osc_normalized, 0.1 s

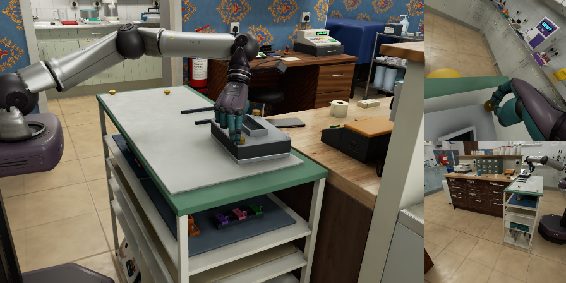R 585 -254 941, 0 -1 -100, -61 -79 1, 0, tips 7 46 119, 22 60 125, 9 54 122, -10 43 56, -22 42 51. Base. Camera 236 -1030 1294, 32 86 -40, 94 -34 2

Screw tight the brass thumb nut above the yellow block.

[0.000, 0.000, 0.000, -0.001, -0.004, -0.122, 1.00, 0.000, 0.000, 0.000, -0.005, -0.008, -0.001, 0.003, -0.007, -0.005, 0.000, 0.000, 0.000, 0.000, 0.000, 0.000, 0.000, 0.000, 0.000]
